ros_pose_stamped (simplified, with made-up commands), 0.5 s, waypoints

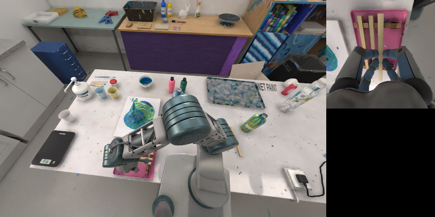R 81 370 88, 10 1 -100, -80 59 -7, 17, tips 0 -18 157, 18 0 156, 0 18 156, -18 0 157. Base. Head 14 56. Camera 9 181 776, 54 14 -83, 24 -97 0
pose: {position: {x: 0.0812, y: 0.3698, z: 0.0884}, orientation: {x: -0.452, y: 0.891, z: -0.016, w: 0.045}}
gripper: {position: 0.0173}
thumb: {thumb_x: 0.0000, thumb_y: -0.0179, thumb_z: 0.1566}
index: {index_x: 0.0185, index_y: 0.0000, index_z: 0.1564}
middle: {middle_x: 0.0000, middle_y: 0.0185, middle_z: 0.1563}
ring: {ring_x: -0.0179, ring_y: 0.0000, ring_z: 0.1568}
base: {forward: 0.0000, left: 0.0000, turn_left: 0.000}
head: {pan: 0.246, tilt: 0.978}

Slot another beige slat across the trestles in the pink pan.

pose: {position: {x: 0.0811, y: 0.3683, z: 0.0567}, orientation: {x: -0.451, y: 0.891, z: -0.012, w: 0.046}}
gripper: {position: 0.0027}
thumb: {thumb_x: 0.0000, thumb_y: -0.0099, thumb_z: 0.1532}
index: {index_x: 0.0038, index_y: 0.0010, index_z: 0.1491}
middle: {middle_x: 0.0030, middle_y: 0.0044, middle_z: 0.1486}
ring: {ring_x: -0.0058, ring_y: 0.0010, ring_z: 0.1507}
base: {forward: 0.0002, left: 0.0000, turn_left: 0.000}
head: {pan: 0.245, tilt: 0.978}
